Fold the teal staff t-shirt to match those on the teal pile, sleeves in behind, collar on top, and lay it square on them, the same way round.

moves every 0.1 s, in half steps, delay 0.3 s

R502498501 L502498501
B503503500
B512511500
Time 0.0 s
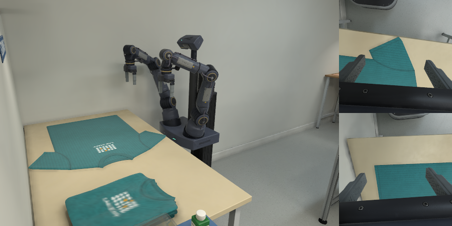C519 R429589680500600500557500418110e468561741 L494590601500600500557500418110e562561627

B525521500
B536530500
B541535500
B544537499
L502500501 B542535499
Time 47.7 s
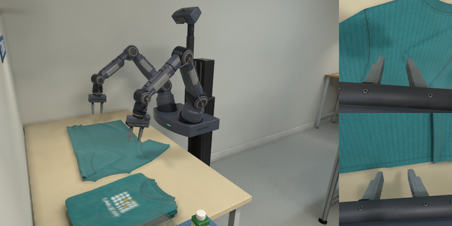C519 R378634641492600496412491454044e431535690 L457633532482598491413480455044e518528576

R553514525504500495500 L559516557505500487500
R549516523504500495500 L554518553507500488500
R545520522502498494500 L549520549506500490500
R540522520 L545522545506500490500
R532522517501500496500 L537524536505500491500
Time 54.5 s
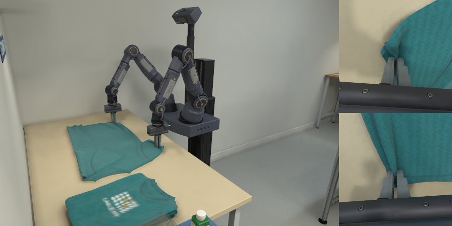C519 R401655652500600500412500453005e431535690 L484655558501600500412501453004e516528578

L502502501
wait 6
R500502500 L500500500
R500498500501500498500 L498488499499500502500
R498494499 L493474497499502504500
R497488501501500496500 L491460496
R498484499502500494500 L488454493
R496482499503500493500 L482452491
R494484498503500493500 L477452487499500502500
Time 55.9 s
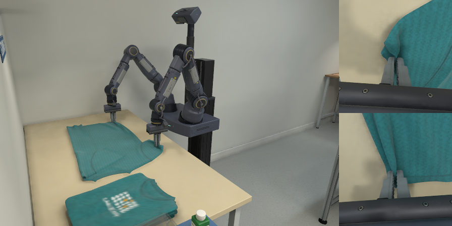C519 R400654652501600501412502453005e431535690 L483651558500600500411500454004e518527579

R493482497503500493500 L472448485
R493482495505500493500 L466446482499500502500
R491482495505500493500 L460446480
R490484494505500491500 L454446476499500502500
R487484495505500491500 L448452473
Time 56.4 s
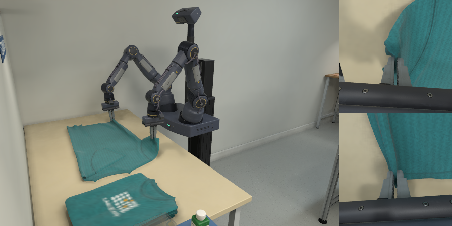C519 R398650651508600504412509453005e430536691 L477639554498600499411498454004e524523582

R485484494505500491500 L441454470497500503500
R486486492504500491500 L438462467
R484488492504500489500 L432468465
R482490491506500490500 L427476463499500502500e442528488
R482492491506500490500 L427484461499500504500e440532488
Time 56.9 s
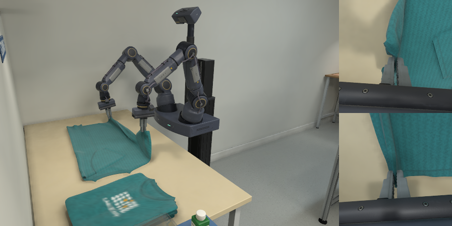C519 R395646649515598508413517454005e428538689 L463626547497600498411496454004e522524582

R482494491506500490500 L427494461
R482498491504500489500 L425502460
R482502491504500491500 L427512463499500504500
R484502492505500491500 L430520464
R486504492505500491500 L438526467
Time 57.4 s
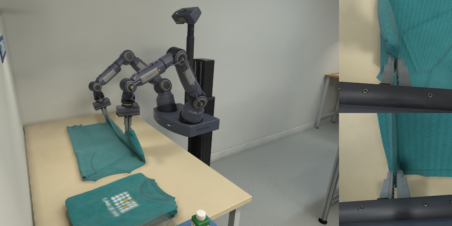C519 R391644647524596513415527455005e424544685 L446621538495600497411495454004e509531579

R486506492505500491500 L440534468499500504500
R487510495505500491500 L447538471
R491510495504500491500 L452542475
R491510495504500491500 L457544477497500503500
R491510495503500493500 L463546479
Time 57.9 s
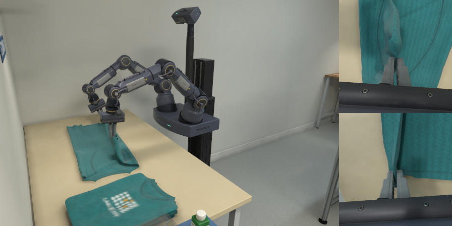C519 R385645644533593517418537457005e419552679 L426628528493600497412493454004e494546573

R494510498505500493500 L470544484
R496510499505500493500 L477544489499500502500
R496510499504500495500 L482542491
R496510499502500494500 L484538492499500504500
R498508499502500494500 L488536493
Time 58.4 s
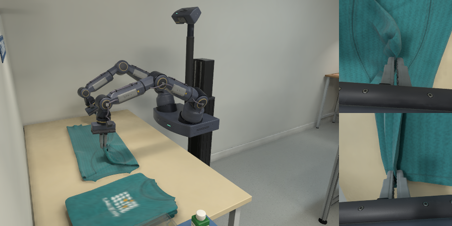C519 R383648643539590520421544458005e416560675 L417639523493600496412491454004e484562569

R500506500502500494500 L493530495
R502504501 L498518499
hold
hold
hold
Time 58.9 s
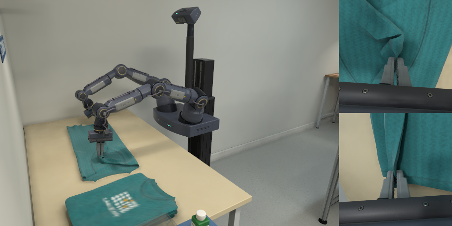C519 R382650642544587523424550459005e414566672 L413650520491599495412490454004e481572567

hold
hold
hold
R504498501
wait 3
R502498501500500500517 L504498501500500500518
hold
hold
L501498503
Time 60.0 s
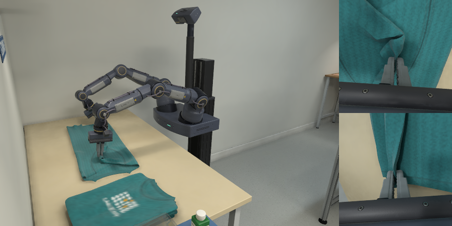C519 R382651642544587523424550459005e413567672 L412650520491599495412490454004e480572567

hold
hold
hold
hold
R496498499499500502500 L496500499499500502500
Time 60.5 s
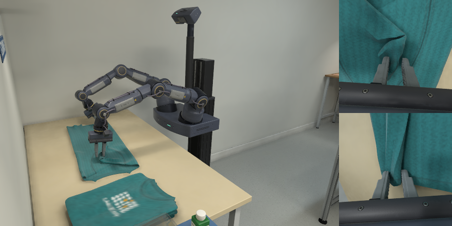C519 R382651642545587523424550459022e413567672 L412650521491599495412490454022e480572567

R488498493498500506500 L488500493498500506500
R477500487496500511500 L477502487494500510500
R468500483492500514500 L470502484492500514500
R462502481491500518500 L464502482492500516500
R460502480490500520500 L463500479491500518500
R461500478488500521500 L461498478491500518500
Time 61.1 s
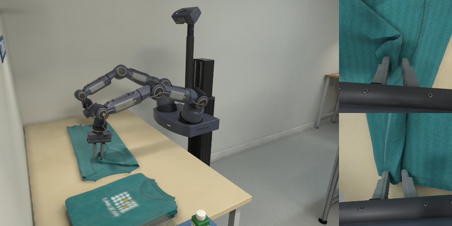C519 R379651641541588522422547459022e413567671 L410650519487599493412486454022e480574567

R463496479487500523500 L463496479491500518500
R466492482489500523500 L466490482491500518500
R470484484489500522500 L469482486492500516500
R475472488489500522500 L475470488493500512500
R482460491490500520500 L484460492495500509500
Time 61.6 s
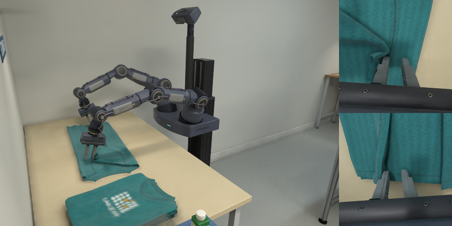C519 R369651635525596513415528455022e414566671 L399651513473595486416469456022e479579566

R491450495492500516500 L493452495
R497446497493500512500e512466520 L498446499
R500458500495500507500 L501458503
R501480503 L503478503
hold
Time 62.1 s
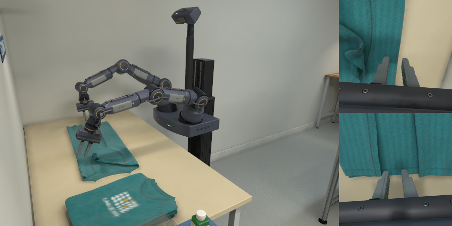C519 R363643632508600504412509453022e417557674 L393643510464591481419459458022e478580567

hold
hold
hold
hold
L506498502
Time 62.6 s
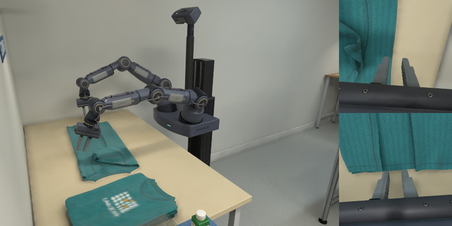C519 R363638632505600502412506453022e419554677 L393638510464591481419459458022e478579567

hold
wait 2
L512494502501500496523
L523490502505500493540
L538490508505500491540
L552496516506500490540
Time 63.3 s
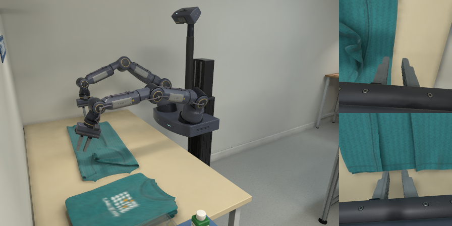C519 R363638632505600502412506453022e419554677 L393637510464591481419460458022e478578567

L563502525505500487540
L565514525507500488540
L556526526507500488529
L547536523506500490500e506482507
R502498501 L530542516503500493500
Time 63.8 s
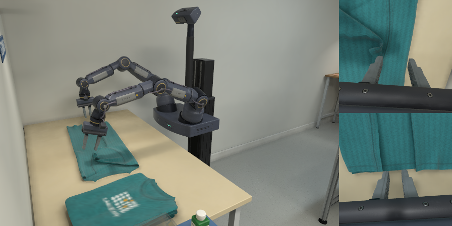C519 R363638632505600502412506453022e419554677 L405637514473595486415470456053e483568567

L519540507502500494500
L504534501501500498500
L493520495499500502496
L486510492498500506500
L480502490498500506489
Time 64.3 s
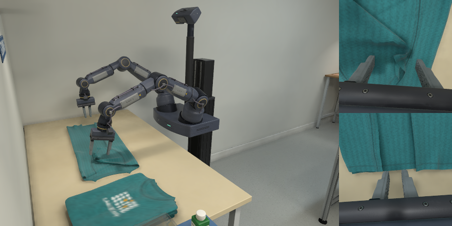C519 R363638632505600502412506453022e419554677 L413647517480597489414477455075e485563567

L477498489495500507500
L475498488495500507490
L475498486496498509500
L477498487496500509493
L477500487495500509500
